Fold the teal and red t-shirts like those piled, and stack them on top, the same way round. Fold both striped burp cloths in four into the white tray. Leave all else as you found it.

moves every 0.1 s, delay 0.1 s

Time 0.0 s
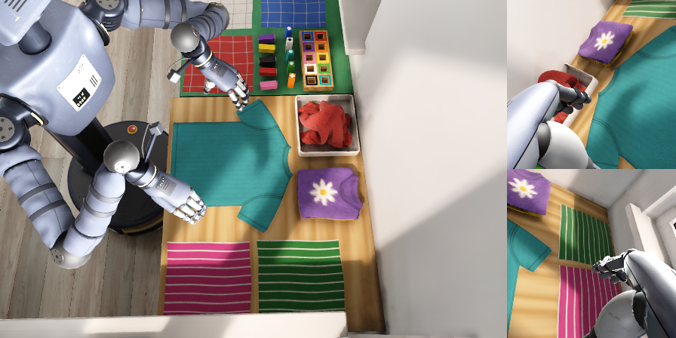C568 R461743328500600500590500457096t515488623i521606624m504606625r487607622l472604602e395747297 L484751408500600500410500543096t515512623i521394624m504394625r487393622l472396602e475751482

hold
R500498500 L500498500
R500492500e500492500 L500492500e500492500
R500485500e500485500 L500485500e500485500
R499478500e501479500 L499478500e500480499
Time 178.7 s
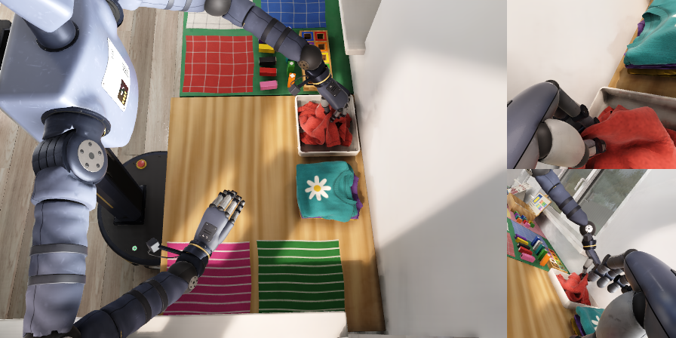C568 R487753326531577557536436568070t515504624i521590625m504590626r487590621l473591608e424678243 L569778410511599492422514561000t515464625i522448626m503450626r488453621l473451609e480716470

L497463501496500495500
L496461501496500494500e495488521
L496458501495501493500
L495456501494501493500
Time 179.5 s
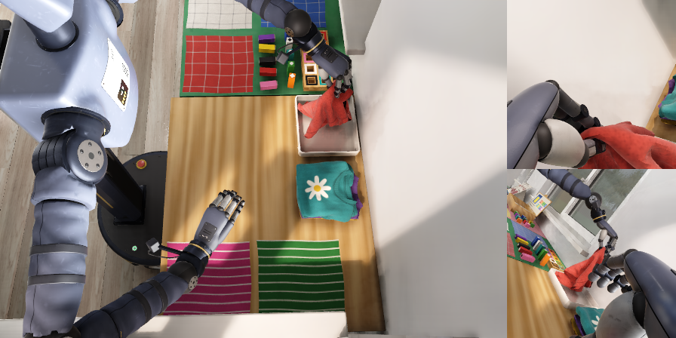C568 R487753326531577557536436568070t515504624i521590625m504590626r487590621l473591608e424678243 L565741410531592476428539558000t515464625i522448626m503450626r488453621l473451609e473709487

L490452501492502491500
L489454500492502491500
L486459500493502492500e490491514
L483461499494502493500
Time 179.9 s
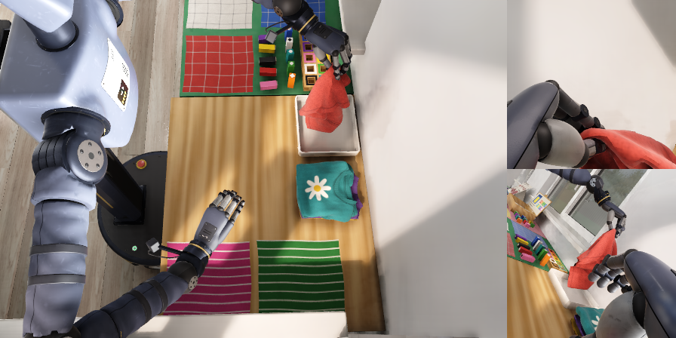C568 R487753326531577557536436568070t515504624i521590625m504590626r487590621l473591608e424678243 L561719410542584465436555554000t515463625i522448626m503450626r488453621l473451609e468706494

L479463498494502494500
L475465497494503494500
L472467497494503494500
L473471497495503495500
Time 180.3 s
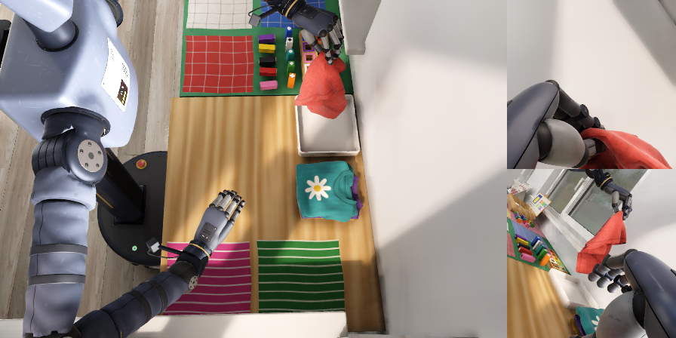C568 R487753326531577557536436568070t515504624i521590625m504590626r487590621l473591608e424678243 L552703409550575457444566550000t515463625i522448626m503450626r488453621l473451609e463703499

L483482498497502497500
hold
hold
hold
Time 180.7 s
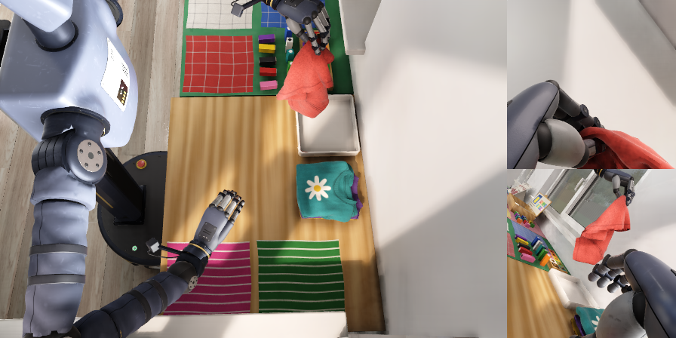C568 R487753326531577557536436568070t515504624i521590625m504590626r487590621l473591608e424678243 L544694408552570452449571549000t515463625i522448626m503450626r488453621l473451609e459702502

hold
hold
hold
hold
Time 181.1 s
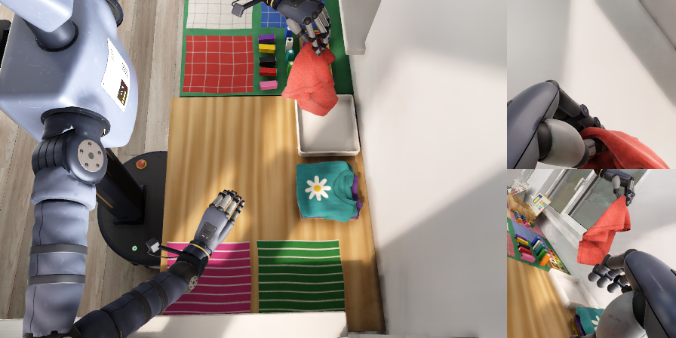C568 R487753326531577557536436568070t515504624i521590625m504590626r487590621l473591608e424678243 L544694408552571452449571549000t515463625i522448626m503450626r488453621l473451609e459702502

hold
hold
hold
hold
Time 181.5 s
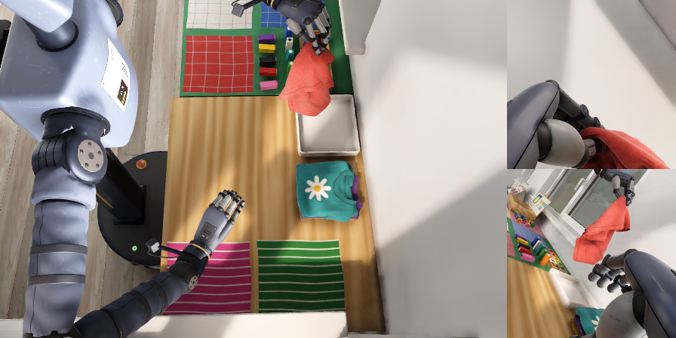C568 R487753326531577557536436568070t515504624i521590625m504590626r487590621l473591608e424678243 L544694408552571452449571549000t515463625i522448626m503450626r488453621l473451609e459702502

hold
hold
hold
hold
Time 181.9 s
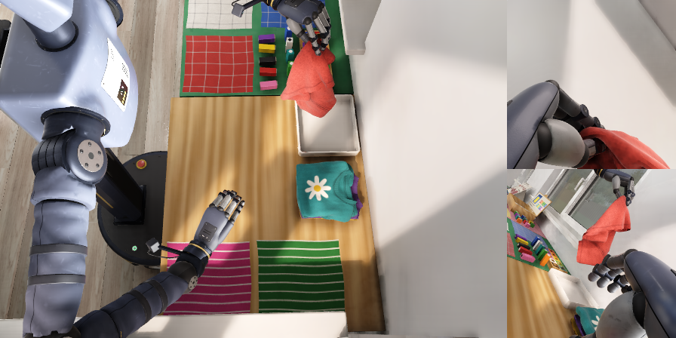C568 R487753326531577557536436568070t515504624i521590625m504590626r487590621l473591608e424678243 L544694408552571452449571549000t515463625i522448626m503450626r488453621l473451609e459702502

hold
hold
hold
hold
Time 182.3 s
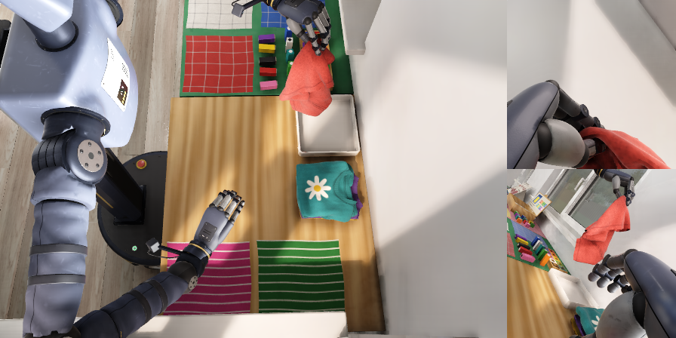C568 R487753326531577557536436568070t515504624i521590625m504590626r487590621l473591608e424678243 L544694408552571452449571549000t515463625i522448626m503450626r488453621l473451609e459702502

hold
hold
hold
hold
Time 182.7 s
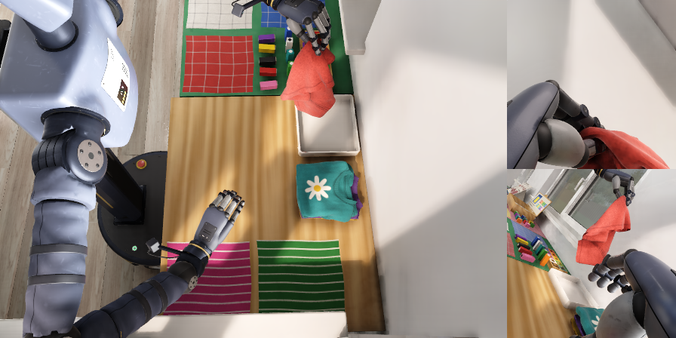C568 R487753326531577557536436568070t515504624i521590625m504590626r487590621l473591608e424678243 L544694408552571452449571549000t515463625i522448626m503450626r488453621l473451609e459702502

hold
hold
hold
hold
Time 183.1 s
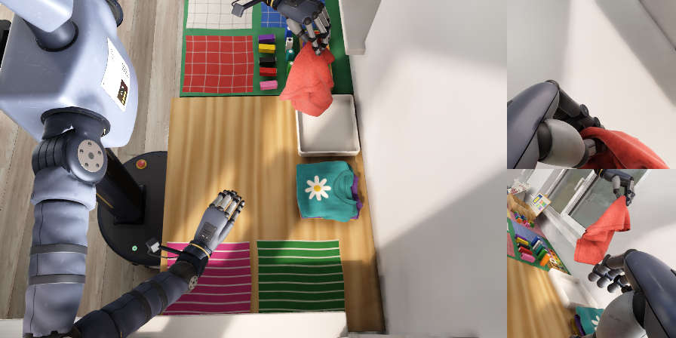C568 R487753326531577557536436568070t515504624i521590625m504590626r487590621l473591608e424678243 L544694408552571452449571549000t515463625i522448626m503450626r488453621l473451609e459702502

hold
hold
hold
hold
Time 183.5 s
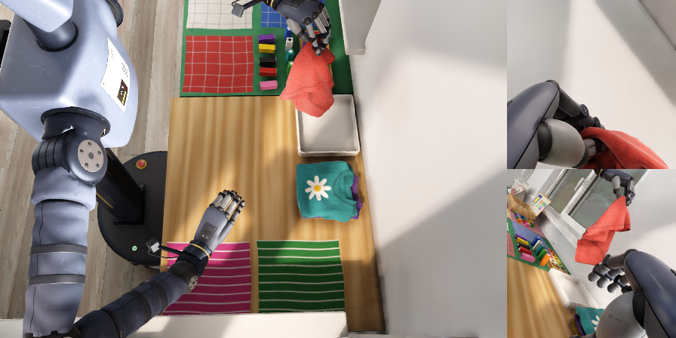C568 R487753326531577557536436568070t515504624i521590625m504590626r487590621l473591608e424678243 L544694408552571452449571549000t515463625i522448626m503450626r488453621l473451609e459702502

hold
hold
hold
hold
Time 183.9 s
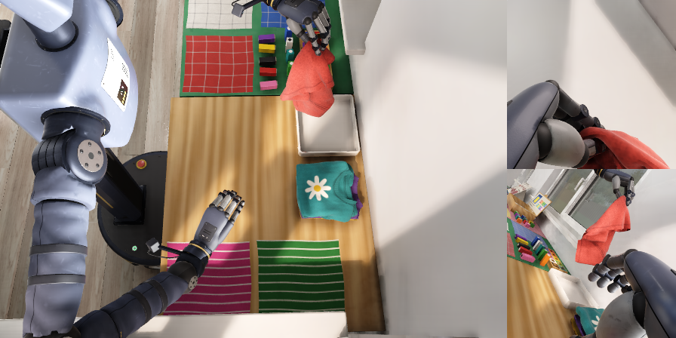C568 R487753326531577557536436568070t515504624i521590625m504590626r487590621l473591608e424678243 L544694408552571452449571549000t515463625i522448626m503450626r488453621l473451609e459702502

hold
hold
hold
hold
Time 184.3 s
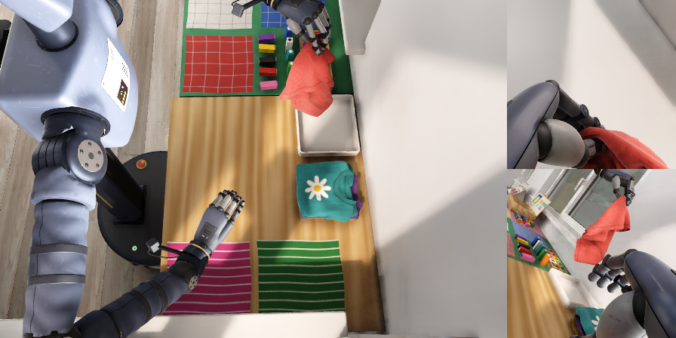C568 R487753326531577557536436568070t515504624i521590625m504590626r487590621l473591608e424678243 L544694408552571452449571549000t515463625i522448626m503450626r488453621l473451609e459702502

hold
hold
hold
hold
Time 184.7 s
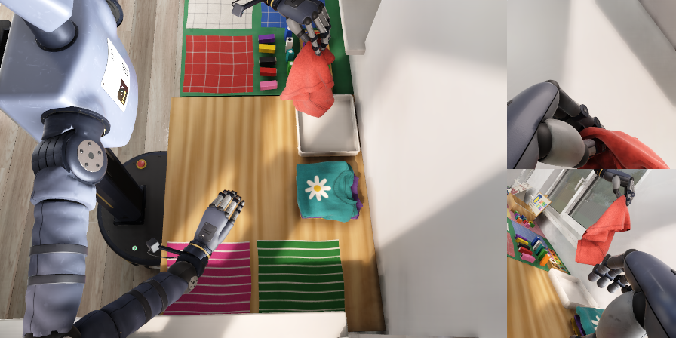C568 R487753326531577557536436568070t515504624i521590625m504590626r487590621l473591608e424678243 L544694408552571452449571549000t515463625i522448626m503450626r488453621l473451609e459702502

R503499502502496499500t500503500i500499500r500497500l500497501 L491502499501507501500
R506498505505493498500t500508500i500497500m500499499 L480503499502514502500
R507498507506492497500t500503500m500497500 L477503501502516502500
R509499507506492498500t500505500i500497500m500498500 L480504499503516503500
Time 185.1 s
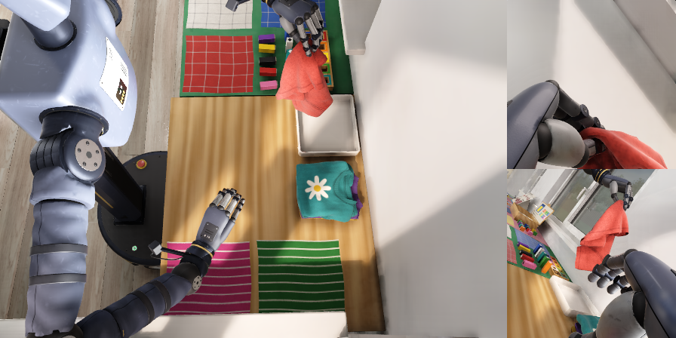C568 R487752327529573561530432567064t515509624i521588625m504589625r487587621l473589609e425679243 L537695408545572447455569556000t515463625i522448626m503450626r488453621l473451609e458697505

R512500506507491498500t500498500i500499500m500498500 L482505498503516503500
R513500506507491498500 L483506497503516503500
R513499506506492499500 L484506498503516502500
R512498508506492499500 L482505500503516502500
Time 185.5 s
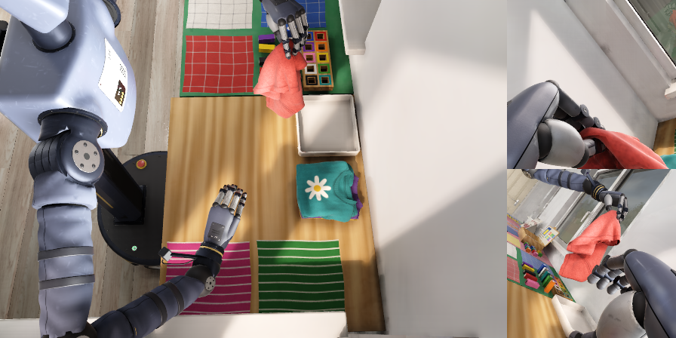C568 R489750330523566571520425563063t515508624i521586625m504587625r487587621l473589609e429686244 L526696407530576442467565568000t515463625i522448626m503450626r488453621l473451609e454696508

R511497508506492499500 L481505501502516502500
R510497508506492499500 L481505500502516502500
R509498507506493499500 L482504498503515501500e503502498
R509498506506493499500 L482504497503515501500e505501497
